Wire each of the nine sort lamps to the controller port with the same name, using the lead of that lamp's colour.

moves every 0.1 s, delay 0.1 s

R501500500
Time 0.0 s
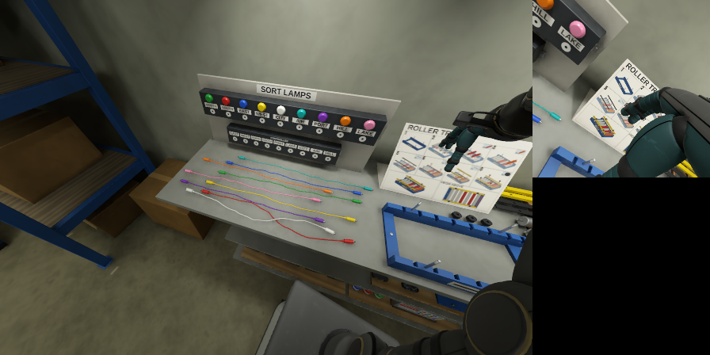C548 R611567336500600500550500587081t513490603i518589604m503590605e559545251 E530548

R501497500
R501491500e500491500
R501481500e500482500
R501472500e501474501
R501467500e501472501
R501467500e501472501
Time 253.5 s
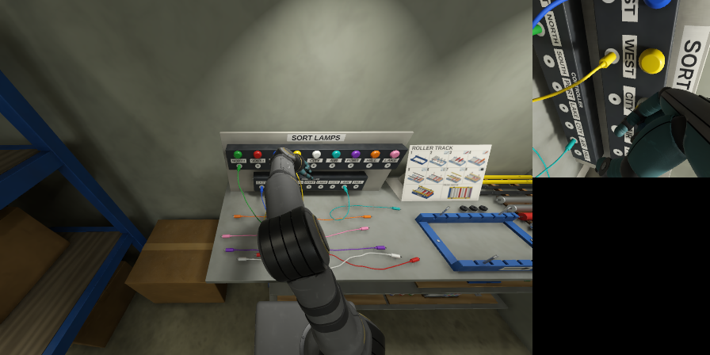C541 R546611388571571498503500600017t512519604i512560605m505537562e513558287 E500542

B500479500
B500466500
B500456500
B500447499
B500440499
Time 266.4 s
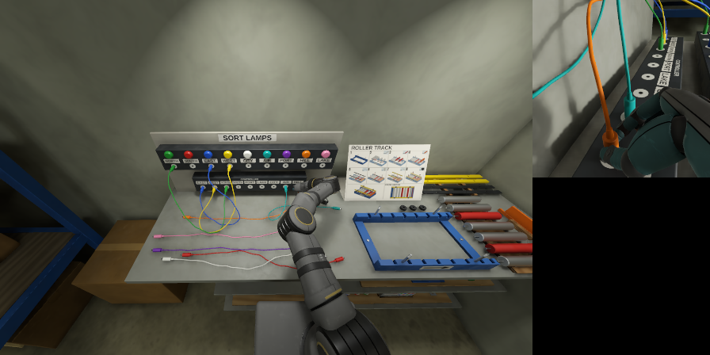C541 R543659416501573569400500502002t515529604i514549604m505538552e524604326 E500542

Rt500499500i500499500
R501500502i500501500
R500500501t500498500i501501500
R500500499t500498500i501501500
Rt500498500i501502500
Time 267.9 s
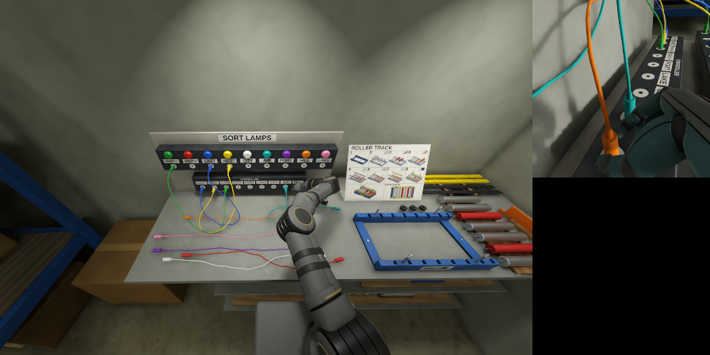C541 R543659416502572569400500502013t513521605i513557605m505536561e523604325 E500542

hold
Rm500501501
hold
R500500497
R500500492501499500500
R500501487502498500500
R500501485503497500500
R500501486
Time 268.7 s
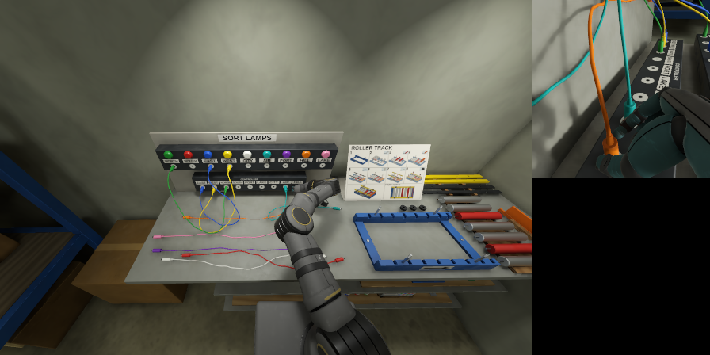C541 R543660413500571570400500501013t513521605i512557605m505537562e521603324 E500542

hold
hold
R501499499500499500500
hold
R501499500
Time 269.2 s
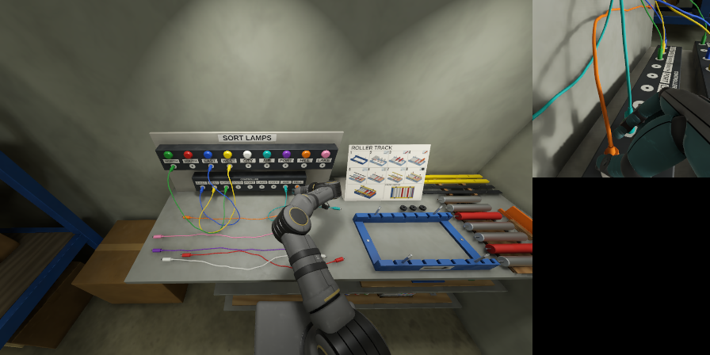C541 R543660411499570571400500499013t513521605i512557605m505537562e519602324 E500542

Rt499504500i500498501
R501501500t499506500i500496501
Rt500506500i501495500
R502501500t500506500i501492500
Rt500505500
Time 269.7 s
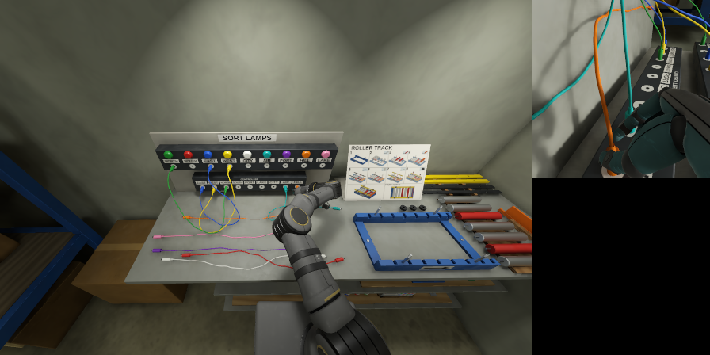C541 R543660411499570571400500499006t513527605i513553606m505537562e520602324 E500542

Rt500504499i500495499
Rt501509498i502491497m500500498
Rt500502500i500499500m500499500
Rt500501500i500499500m500500501
Rt500506498i500494498m499500500
R500500501t501509497i502490497m500500497
R500500503t500507498i501493498
R501500504t501505498i501495498
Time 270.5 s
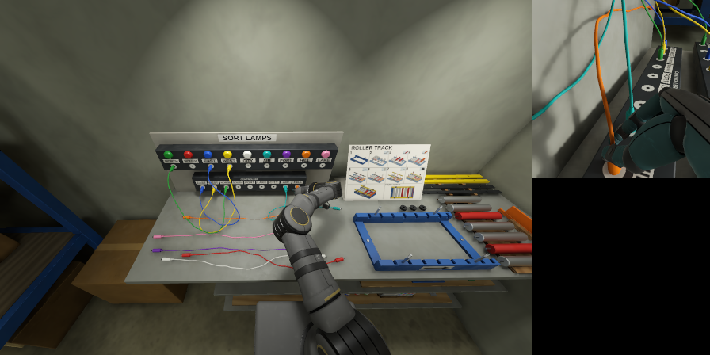C541 R543660411499571571400500499000t513531604i514546605m505537561e520602324 E500542

R501500506t500504499i500496499m500500497
R501499507i500497499
Rt499503499m500500499
Ri500498499m500500501
Rt498503499m500500502
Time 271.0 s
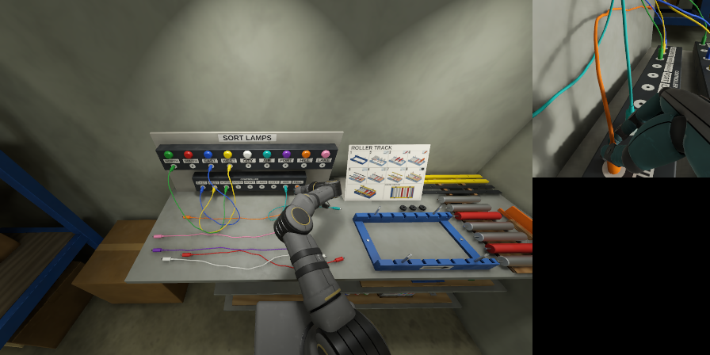C541 R543660412499571571400500499000t514531605i514545605m505536557e521603325 E500542

Ri500499500
Ri500498499
Rt498505499i500496499
R501500506t499509497i501492497
R501500507t500514495i502487495m500500498
R501500508t500517493i503485493m500500497
R501500509
Rm500500497
R502499510
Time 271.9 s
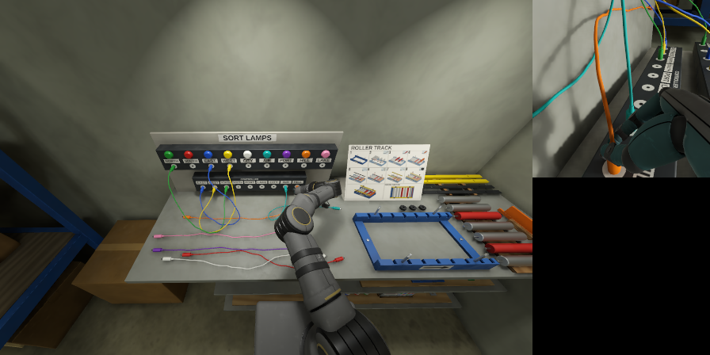C541 R543660412499571570400500498000t515531604i514544605m505537556e521603326 E500542

R502499511
Rm500501498
R502499508
R501500504
R500500501
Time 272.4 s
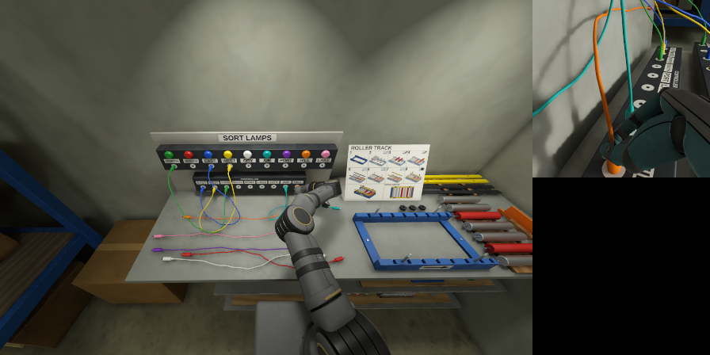C541 R543660413499571570400500498000t516532604i514544605m505538553e522603326 E500542

R500500500
R500500499
hold
hold
hold
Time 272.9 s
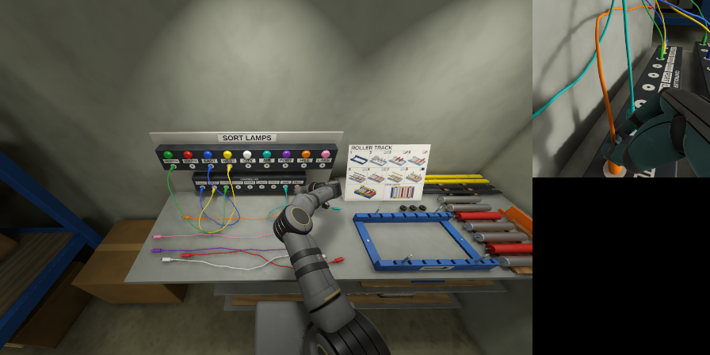C541 R543660411499571571400500499000t514532604i514544605m505538553e520603324 E500542

hold
Rt500513495i502489495
R501499500t499501499i500501500m500499504
R501499500t498489501i498514502m500498505
R501498499t498485501i498517501m500499508
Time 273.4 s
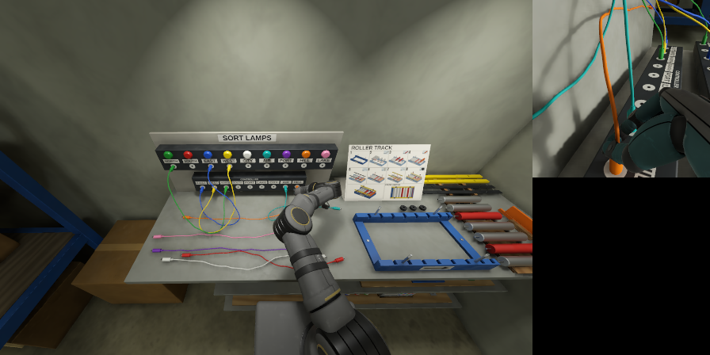C541 R543661411499571571400500499000t515534603i515543604m505537555e520603324 E500542

R501493493t498484501i498517501m500499504e495497498
R501487485t499491500i499509500m500500502e489493495
R501480476t499497500i499503500m500500502e484488492
R501476471500501501500
R500478470500504501500i500499500m500501501
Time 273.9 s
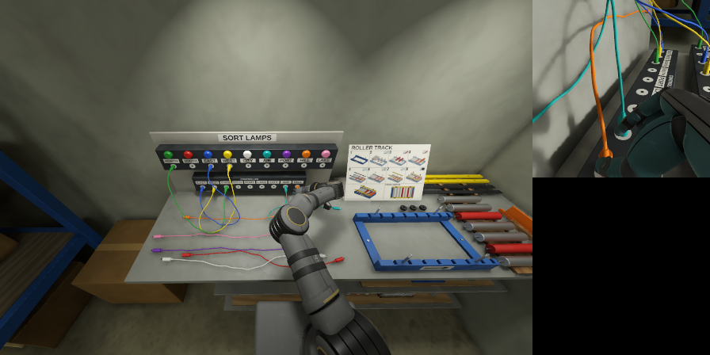C541 R543656406499570571400500499017t513518604i512561605m505536561e518600323 E500542

R498482471500508500500m500501501
R497490474499514500500
R495497477499518500500
R495502479499522500500
R495505480500524500500
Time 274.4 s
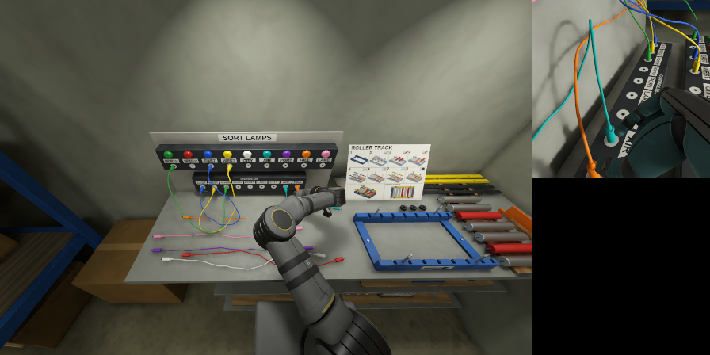C541 R542651396510570570401500514017t512519604i513560605m505537563e507593316 E500542

R494507481500526500500e467494468
R494507481500526500500e468496466
R494507481499526500500e470497465
R495507481500526500500
R495507482500526500500
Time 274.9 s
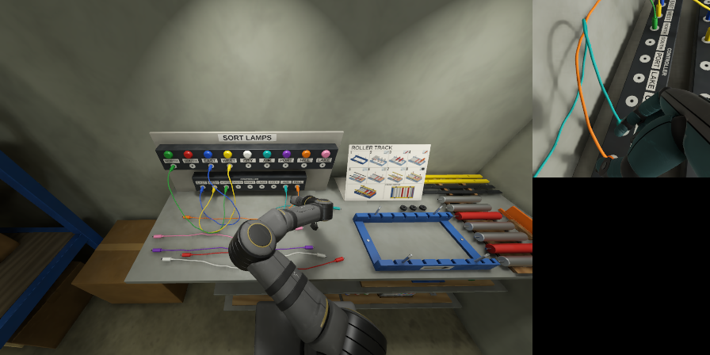C541 R541654388533571562412500547017t512519604i513560605m505537563e495590303 E500542

R495508483500526500500
R494509483500526500500
R495510484500526500500e484499467
R495511485500526500500e487501471
R496512486499526500500e490500475
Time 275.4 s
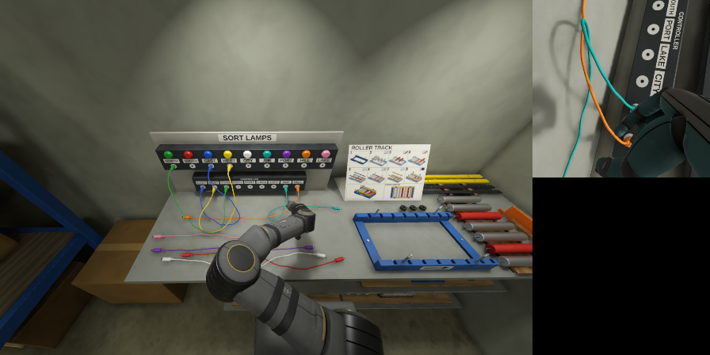C541 R539657381553571547434499575017t512519604i513560605m505537563e486588289 E500542

R496513487499526500500
R497513487500526500500
R496514488500526500500
R496515488500526500500
R497515489500525500500
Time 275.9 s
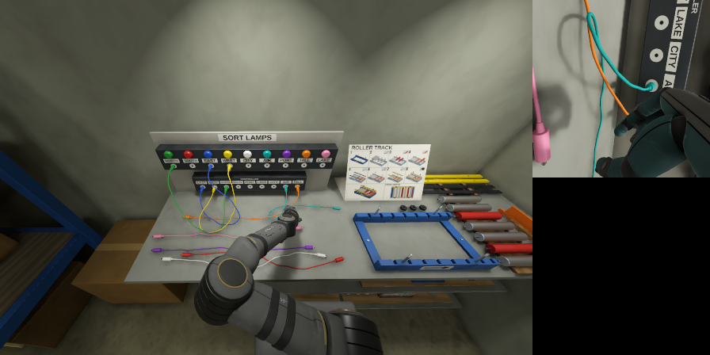C541 R538662375566571525465500594017t512519604i513560605m505537563e483588282 E500542

R498514490500524500500
R498511492499519500500
R499508494499514500500
R500504496499508500500
R500502498500504500500
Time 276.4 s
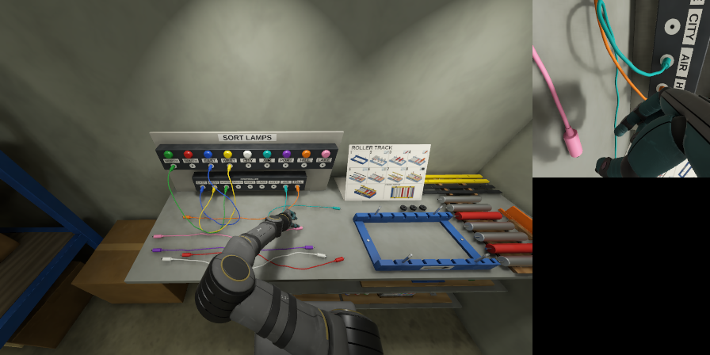C541 R537667370570571505493500600017t512519604i513560605m505537563e484587282 E500542

hold
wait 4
R502500501
hold
hold
hold
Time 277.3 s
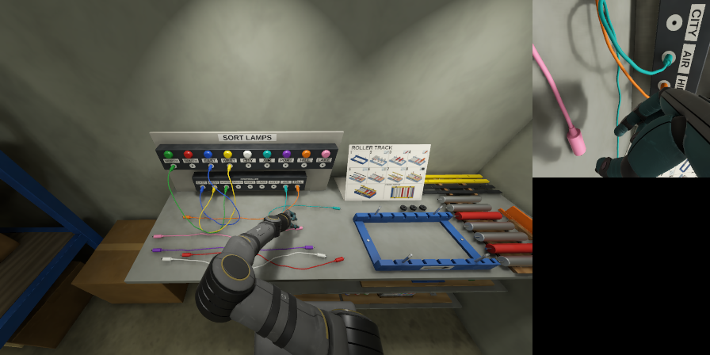C541 R537668370570571504494500600017t512519604i513560605m505537563e484587283 E500542

R504510500500498500500
R507519500500496500500
R509527499500494500500
R509528499500494500500
R507524499
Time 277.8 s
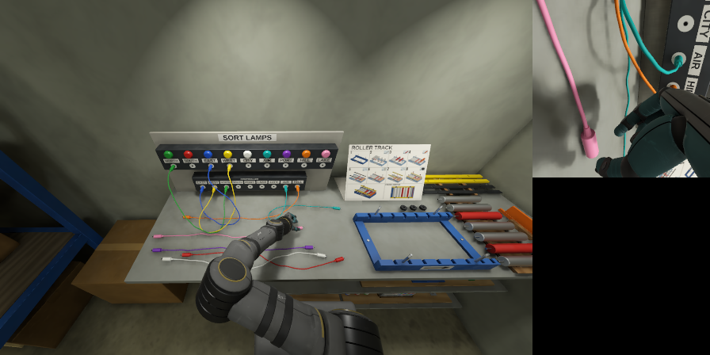C541 R538673370570571507490500599017t512519604i513560605m505537563e483592283 E500542

R505518500
hold
R502505500
hold
Rt501500500
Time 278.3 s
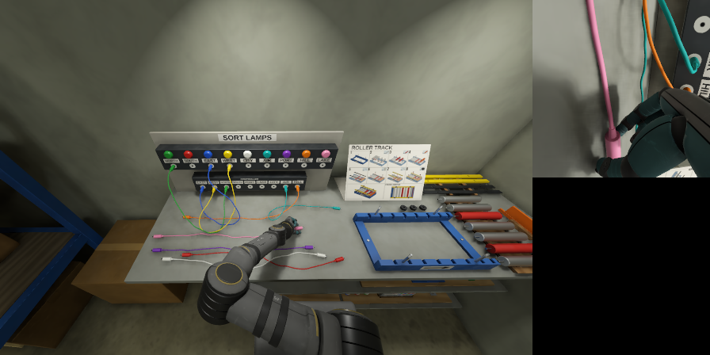C541 R540679370570571509487500599017t512519604i513560605m505537563e481600284 E500542

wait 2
R501500501t501504500i500495500
R501499501
Rt501504500
Rt501504500i501495500
Rt500504500i500495500
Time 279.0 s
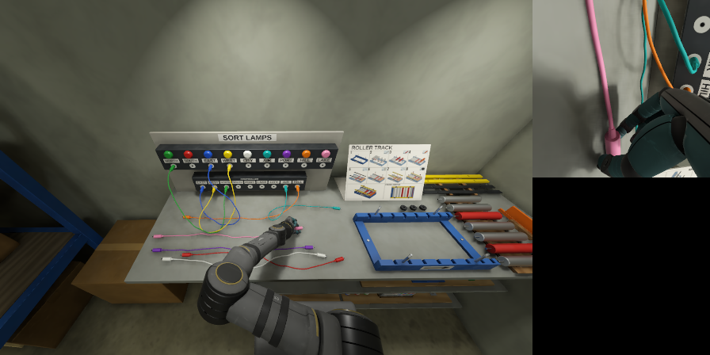C541 R540679370570571509487500599010t512523604i513555605m505537563e481600284 E500542

Ri500495500
Rt500503500i500495500
Rt500504500i500495500
Rt501503499i501496499
Rt501512496i502487495m500500498
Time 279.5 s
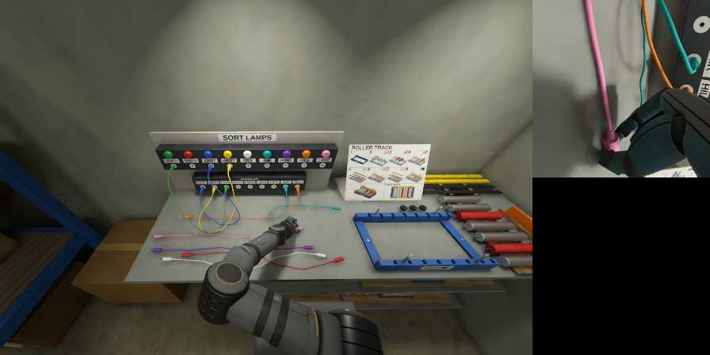C541 R540679370570571509487500599005t512526605i513550606m505537563e481599284 E500542

Rt502520492i504480490m500500497
R501498500t502523491i504479490
R501488500t502515495i503486494m500500497
R500477500500499500500t501511497i501491497
R499466501500496500500m500500497
